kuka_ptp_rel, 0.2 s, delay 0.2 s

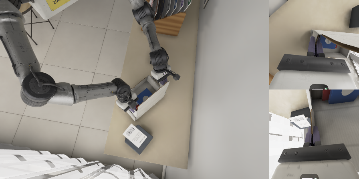R joints 81 20 -118 85 50 -51 84, 602 -88 964, 47 3 -88, -7 100 0, 2. L joints 31 14 -35 87 16 -80 27, 607 137 963, 47 -4 -88, -11 -99 -1, 2. Torso joints 503. Camera 759 -246 1891, -23 24 -94, 67 74 3

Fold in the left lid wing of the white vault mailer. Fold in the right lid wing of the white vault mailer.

R: PTP_REL {A1 -3.08, A2 0.28, A3 -0.27, A4 3.31, A5 -13.21, A6 -5.33, A7 9.74}
R: GRIP(0.5)
L: PTP_REL {A1 -4.85, A2 0.90, A3 -0.55, A4 3.81, A5 -7.51, A6 6.22, A7 4.79}
L: GRIP(0.0)
